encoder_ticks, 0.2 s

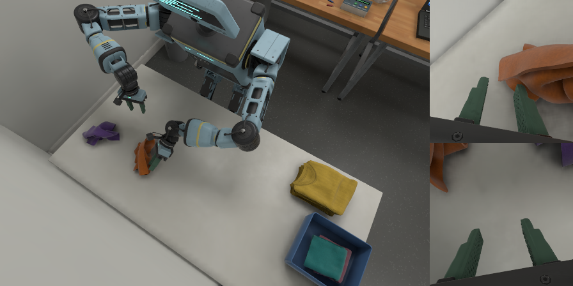R joints 133 48 -107 122 -92 75 -123, 456 -190 904, 13 4 -99, 29 -96 0, 50. L joints 112 20 -106 98 23 -63 47, 634 21 850, 80 -16 -58, -55 -60 -58, 33. Torso joints 381. Base. Camera 797 446 1898, -35 -21 -91, -53 85 1
3556,2590,835,3437,998,2903,649,50,3322,2274,845,3159,2307,1331,2578,33,381,0,0,2048

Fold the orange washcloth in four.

3554,2590,834,3437,996,2902,649,50,3312,2263,842,3126,2302,1353,2575,33,383,0,0,2048
